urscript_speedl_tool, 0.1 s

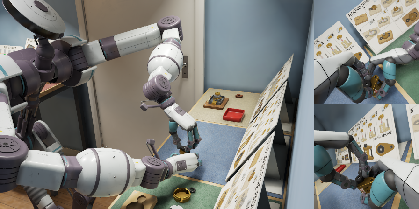R 75 692 1039, 6 47 88, 100 -2 -6, 28, tips 22 33 153, 29 81 154, 6 82 154. L 74 638 1040, 4 100 1, -85 3 52, 19, tips 22 -37 153, 34 -76 154, 9 -77 154. Camera 726, -2 40 92, 100 5 0

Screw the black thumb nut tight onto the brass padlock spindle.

speedl(in_tool([0.001, 0.001, 0.001, 0.00, 0.00, 0.00]), a=5) # right
rq_move(226) # right
set_thumb([0.000, 0.000, 0.000]) # right
set_index([0.000, 0.000, 0.000]) # right
set_middle([0.000, 0.000, 0.000]) # right
speedl(in_tool([-0.005, -0.003, 0.003, 0.00, 0.00, 1.36]), a=5) # left
rq_move(246) # left
set_thumb([0.001, 0.007, -0.009]) # left
set_index([0.000, 0.000, 0.000]) # left
set_middle([0.000, 0.000, 0.000]) # left
